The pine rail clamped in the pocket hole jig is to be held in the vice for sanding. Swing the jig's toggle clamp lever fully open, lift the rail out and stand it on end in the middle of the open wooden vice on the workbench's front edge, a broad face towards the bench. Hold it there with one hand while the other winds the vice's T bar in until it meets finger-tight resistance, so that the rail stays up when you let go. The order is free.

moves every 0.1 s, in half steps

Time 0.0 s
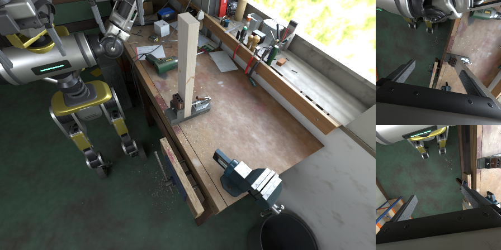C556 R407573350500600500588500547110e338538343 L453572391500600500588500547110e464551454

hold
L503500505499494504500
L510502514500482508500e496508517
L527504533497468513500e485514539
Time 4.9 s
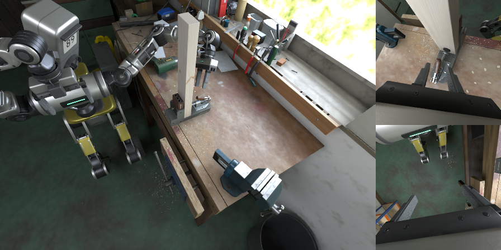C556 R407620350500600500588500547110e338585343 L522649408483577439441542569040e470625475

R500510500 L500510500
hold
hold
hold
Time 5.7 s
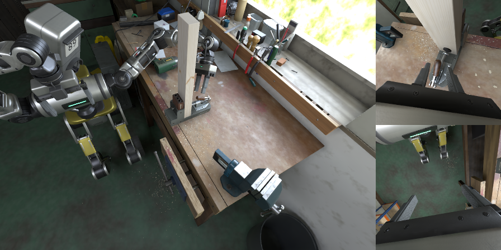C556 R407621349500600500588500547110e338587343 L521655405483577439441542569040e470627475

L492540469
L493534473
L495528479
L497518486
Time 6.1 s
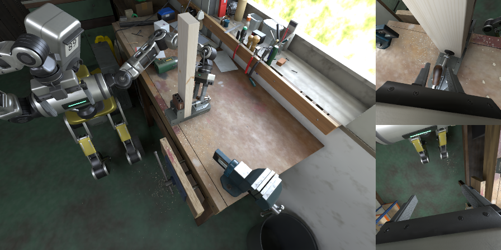C556 R407621349500600500588500547110e338587343 L519662399483577439441542569040e471629475

hold
L500502498
L500500500500500500460
L500500500
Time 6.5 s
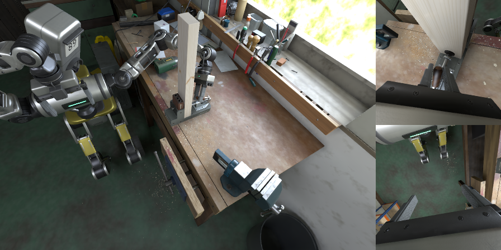C556 R407621349500600500588500547110e338587343 L520662399483577439441542569018e471629475

hold
hold
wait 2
L508484506492488508500
L519468510483474516500
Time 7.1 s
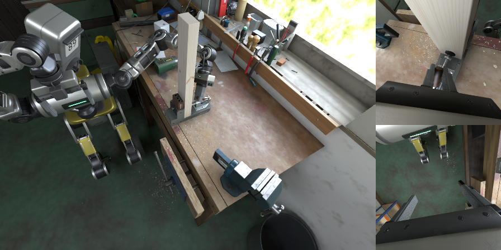C556 R407621349500600500588500547110e338587343 L520661399482575437437541566018e471629475

L531454517481460525500
L540456521483454531500
L543464524486452536500
L545472526489452540500
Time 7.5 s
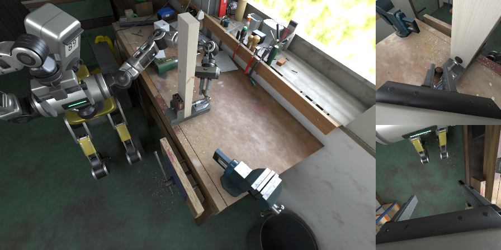C556 R407621349500600500588500547110e338587343 L527653401488563423411528537018e470629476

L546480528490452544500
L546486528490452544500
L544492528493452545500
L542498529495452547500
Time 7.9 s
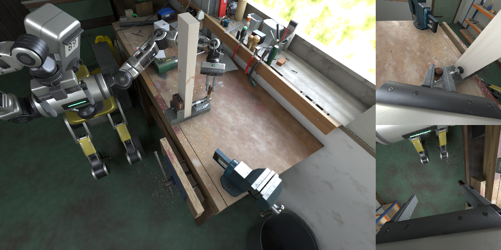C556 R407621349500600500588500547110e338587343 L535651405493555417400494505018e471628475

L542502527495452547500
L539506525495452548500
L539510525495454548500
L539514523496454550500e500484490
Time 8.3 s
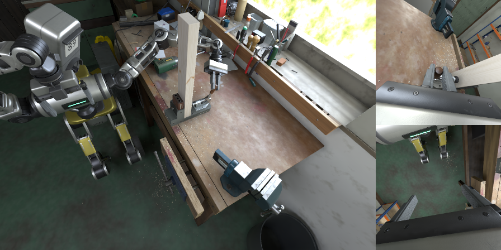C556 R407621349500600500588500547110e338587343 L540652409497550413411460480018e472627473

L538518522496454550500
L538522520498454550500
L537528518498456552500
L535532516498456552500
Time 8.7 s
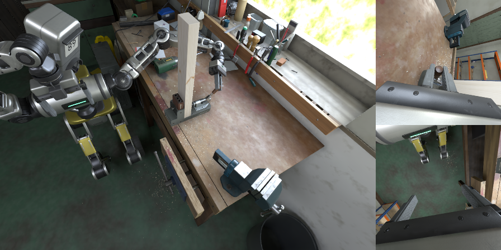C556 R407621349500600500588500547110e338587343 L545655412502546411443428461018e474626471

L533538517498456552500
L530544515500456551500
L528550512501458553500
L521554509503458555500
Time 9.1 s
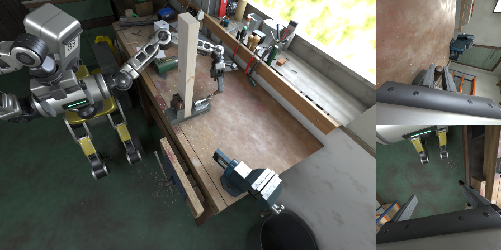C556 R407621350501600500588500547110e338587343 L550662414509543410495410456018e475626470

L516558506505460552500
L509558504506464548500
L505548503505474536500
L502538501506482523500
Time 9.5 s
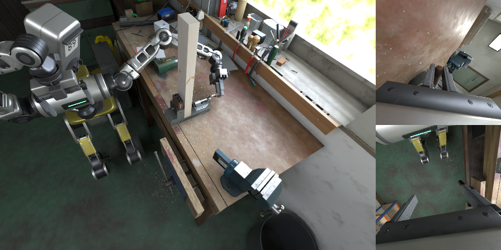C556 R407621350500600500588500547110e338587343 L552670415515546412537415462018e475624468

L502526501507490511500
hold
hold
hold
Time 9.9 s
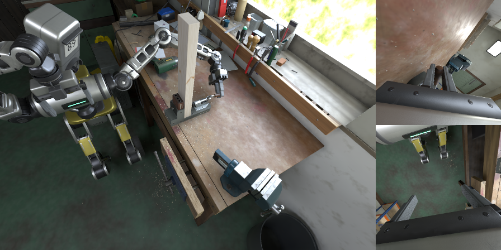C556 R407621349500600500588500547110e338587343 L552671415517547413541417463018e474623468

L502512501507506494532
L505504503506514484500
L504490501502510485500
L499490502501504494503
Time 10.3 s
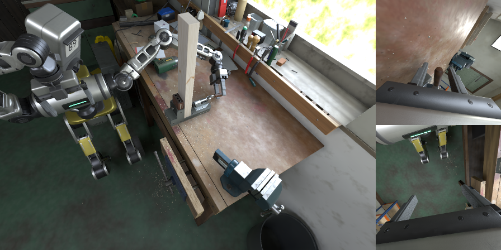C556 R407621350500600500588500547110e338587343 L552671415515548414532415458050e475624468

L494488516
L490480525501502498516
L490468511502506493500
L491460490504510484510
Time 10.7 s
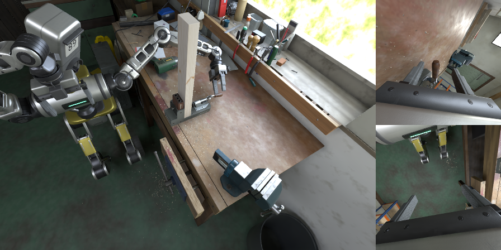C556 R407621350500600500588500547110e338587343 L550666418514548414527414456079e473622469

L486436493507516471500
L475408508509522461505
L465400517511522452500e451454510
L461406516512522450504e442458514
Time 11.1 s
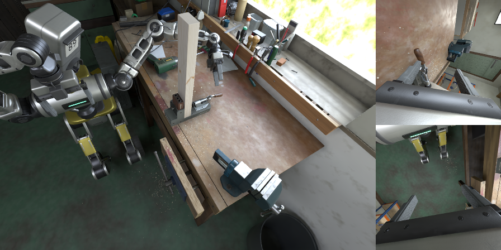C556 R407621350500600500588500547110e338587343 L545647419516550415494415448088e466615471

L455414511512520448500e437466520
L452422506512520448500e433484531
L449428500512518448500e434504543
L445430495512516448500e440524550
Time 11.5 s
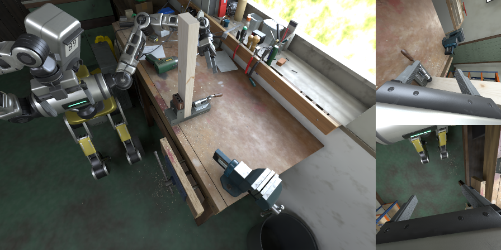C556 R407621350500600500588500547110e338587343 L534631420525550417455430444088e452611477

L440432490513516445500e446536548
L435434487513516445503e455542544
L429434480514516447500e464544540
L423434473514516449500e475546533
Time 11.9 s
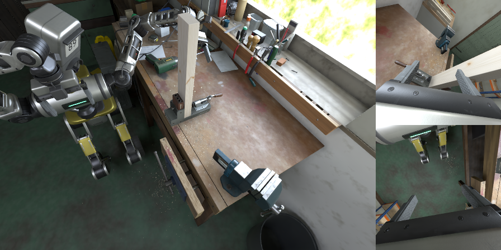C556 R407621350500600500588500547110e338587343 L522618417534547419429457445091e441619487

L418436467514514449500e490550527
L414440461513514453500e505546519
L425450465510510465500e517534510
L443464471506508476500e522526505
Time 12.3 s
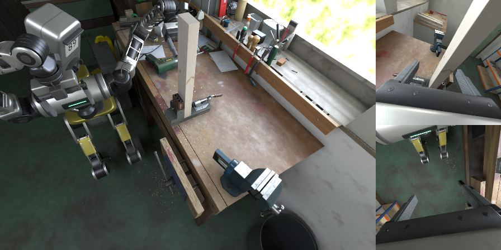C556 R407621350500600500588500547110e338587343 L503604409542542420414491450091e441628491

L460478479504506484500e518514500
L473486484503504489500e514506499
L478488487502502493500e510504500
L481490488501502496500e512502497
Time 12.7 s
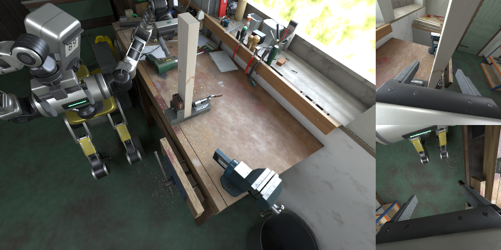C556 R407621350500600500588500547110e338587343 L497601406544541420412499452091e444630491

L488494493e512504497
L495498497500502498500e512508499
Le510508500
L500500500500500500500
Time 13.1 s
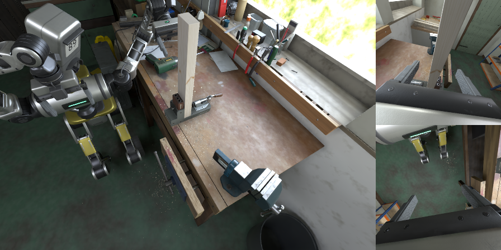C556 R407621350500600500588500547110e338587343 L496600405543540419412500453091e446632491

hold
hold
L510500483e522496490
L522500464e541492482
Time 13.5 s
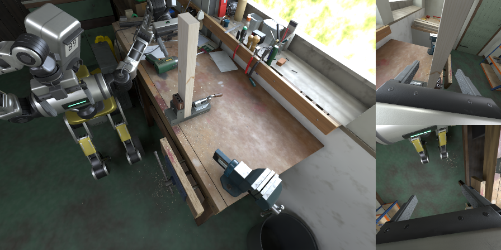C556 R407621350500600500588500547110e338587343 L497600403543540419412500452091e448631490

L529502450e540484478
L529500450
L526498448
L527500450
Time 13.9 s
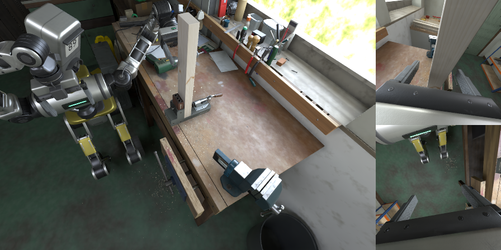C556 R407621350500600500588500547110e338587343 L503600393543541420412500452091e455627485

L523502459
L516500471
L507498486
L503500495
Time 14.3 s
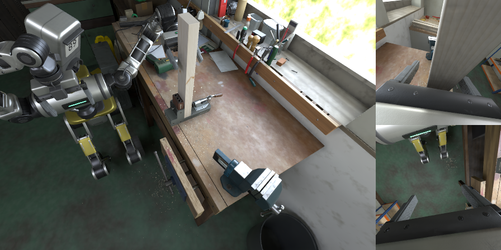C556 R407621349500600500588500547110e338587343 L506600386543541420412500452091e458623482

hold
L500500500
L500500498500500500460
L500500498500500500460
L500500500500500500460
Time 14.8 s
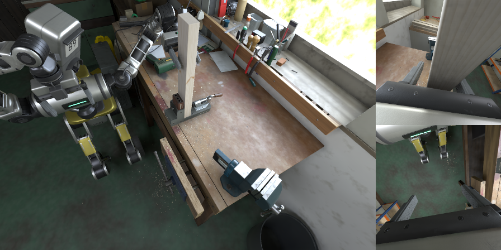C556 R407621350500600500588500547110e338587343 L506600386543540420412500452055e458623481

L500500502500500500460
L500500502500500500460
L500500500500500500490
L500500500500500500490
L500500500500500500490
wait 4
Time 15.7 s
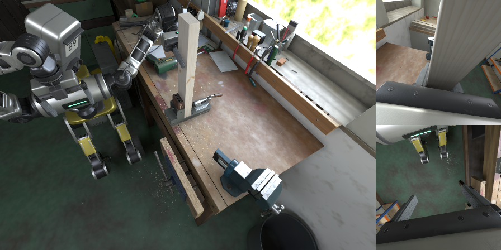C556 R407621350500600500588500547110e338587343 L506600386543540420412500452038e458623481

R517518494505500497500 L506478499
R536540487510500491486 L515458492
R552562477517500484500 L531456474
R564574474523502478478e511532446 L542472455500498498500
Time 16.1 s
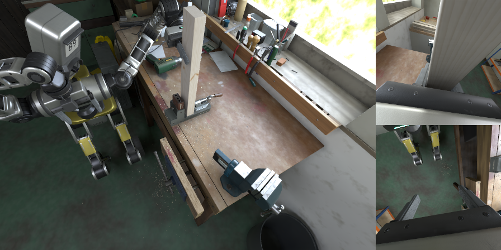C556 R414629347507600507588491547096e340590337 L510595384543541420412500452038e460618477

R571580472529504474500e512540439 L546500427500496498500
R573580472530506472484e513548435 L538520404
R571580470532508472500e510554432 L519526392500496500500
R571580470532510472486e512562433 L502522390500494500500
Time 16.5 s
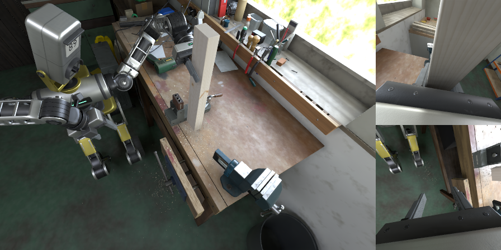C556 R432648340528591530585462536051e343600324 L518598362546541421414500450038e465609466

R571580472532514470500e511568436 L485512388500494498500e511452427
R571578470532518470485e510576440 L474500387501494498500e523466418
R572578468532522470500e509580444 L469488388e527472409
R570580468529524468484e510586450 L467478391500496500500e522478404
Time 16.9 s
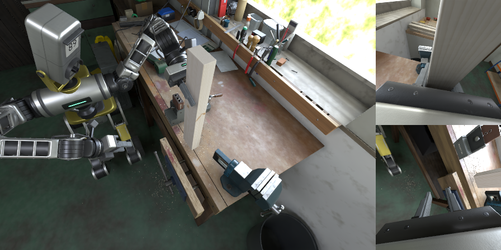C556 R447665334552573544577438513021e346616311 L513599338549542424416501446038e468600448

R570580466527528467500e510590456 L470470394e521484400
R568580467525530467481e511594462 L475472399498502499500e520494405
R568580465523534468500 L491496420498508499500e530512431
R567580463519536467500 L506520447496512501500e534526461
